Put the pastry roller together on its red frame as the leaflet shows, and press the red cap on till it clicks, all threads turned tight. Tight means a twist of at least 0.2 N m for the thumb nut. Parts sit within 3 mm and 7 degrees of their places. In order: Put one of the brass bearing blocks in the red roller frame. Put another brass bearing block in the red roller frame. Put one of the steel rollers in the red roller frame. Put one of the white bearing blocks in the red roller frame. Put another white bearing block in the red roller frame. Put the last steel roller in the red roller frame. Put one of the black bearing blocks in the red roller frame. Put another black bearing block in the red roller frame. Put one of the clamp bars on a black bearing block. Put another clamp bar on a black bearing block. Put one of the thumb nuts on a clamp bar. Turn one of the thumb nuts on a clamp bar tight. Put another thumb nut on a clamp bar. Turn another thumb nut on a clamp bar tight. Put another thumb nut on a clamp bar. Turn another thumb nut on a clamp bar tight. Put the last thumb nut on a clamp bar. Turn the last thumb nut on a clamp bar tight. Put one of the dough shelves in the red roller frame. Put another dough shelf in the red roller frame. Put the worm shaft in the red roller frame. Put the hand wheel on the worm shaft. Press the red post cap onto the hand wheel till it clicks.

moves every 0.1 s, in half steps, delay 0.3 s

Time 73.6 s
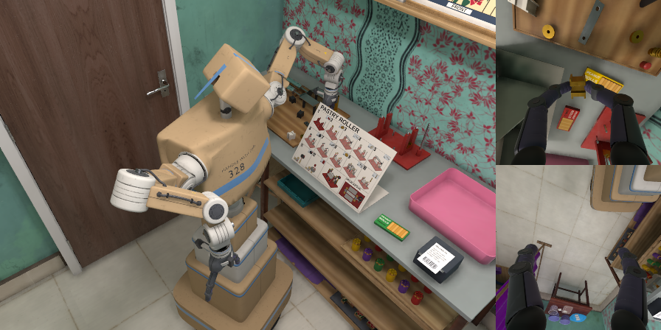C543 R478777417500600500557500582126t500426646i500574647e429681419 L592803646500600500556500583016t500516645i500484646e546706652

B516494497
B509497498
B503501496
B501507485
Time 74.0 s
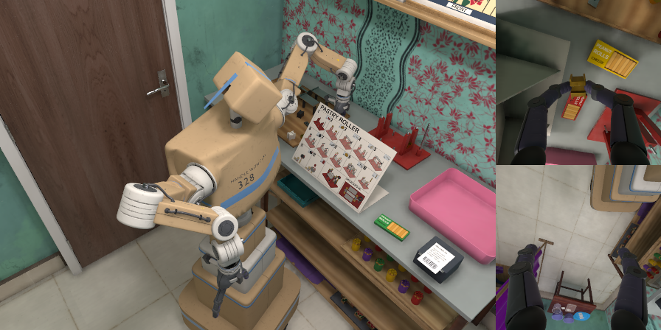C543 R483777407500600500558500582126t500426646i500574647e434681411 L600802634500600500557500582016t500516645i500484646e554706642

B502515468
B504522452
B505527441
B505529436
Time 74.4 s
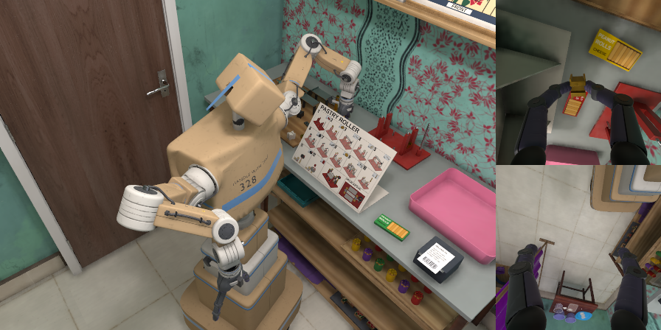C543 R481777407500600500561500580126t500426646i500574647e431681415 L606802631500600500560500580016t500516645i500484646e562706640

B505529438
B505525446
B504519459
L496494498500500498500 B502511476
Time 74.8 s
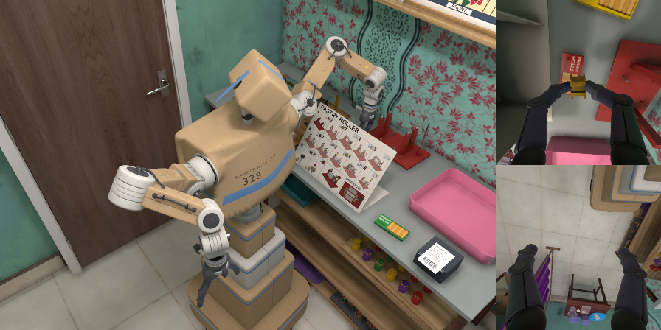C543 R470777417500600500574500568126t500426646i500574647e422681434 L632803615500600500573500569016t500516645i500484646e591706632

hold
hold
hold
hold
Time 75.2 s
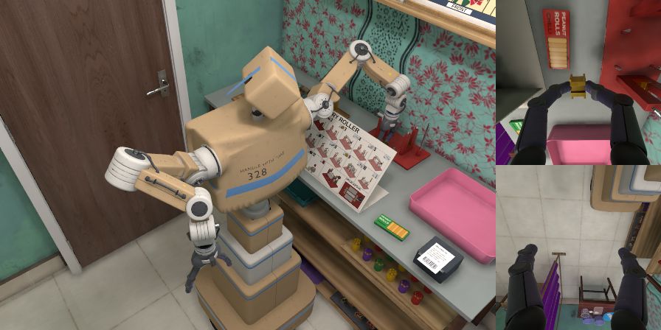C543 R465777424500600500580500560126t500426646i500574647e418682443 L646803604500600500579500561016t500516645i500484646e603706627

hold
hold
hold
hold
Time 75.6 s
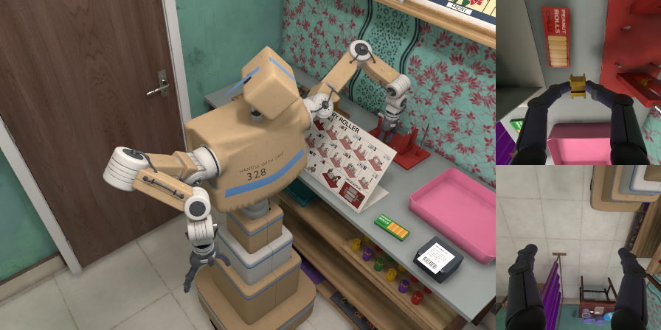C543 R464777424500600500580500560126t500426646i500574647e419681443 L646803604500600500579500561016t500516645i500484646e604706627

L502488520500480500500
L509478545500458500500
L516466573500432500500
L522456598500408500500
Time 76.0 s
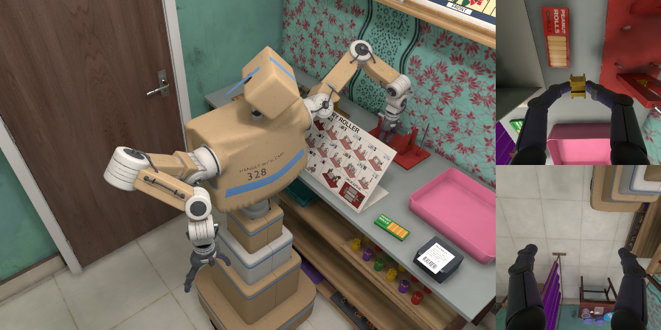C543 R465777424500600500580500560126t500426646i500574647e419681443 L646803604500600500579500561016t500516645i500484646e603706627

L525450610500394498500
L525450610500392498500
L524458606502398500500e523500482
L524468598502406500500e538504471
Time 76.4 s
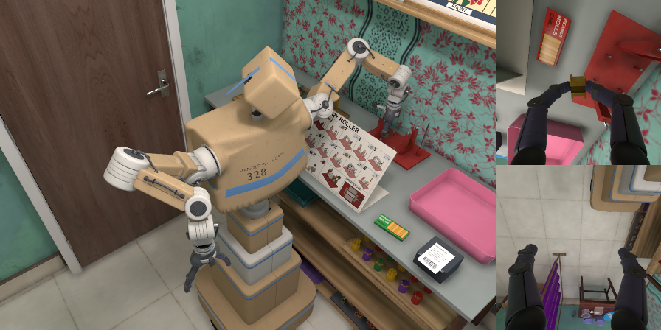C543 R465777424500600500580500560126t500426646i500574647e419681443 L649796619500600500542500591016t500516645i500484646e600704629

L520484582502422500500e540514471
L513500561502442498500
L507514535502468498500
L501520516502486498500
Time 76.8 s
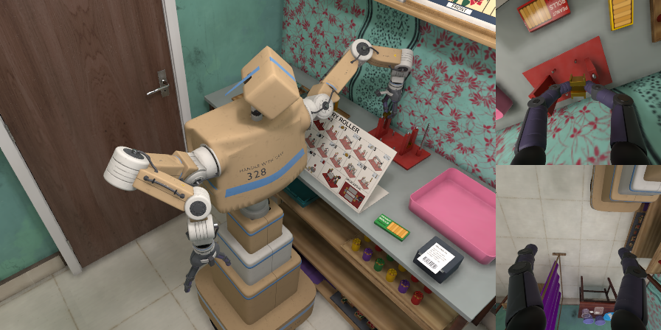C543 R465777424500600500580500560126t500426646i500574647e419681443 L656788644500600499460501592016t500516645i500484646e607705624

L498518506
L498514500
L498508500
L498506502
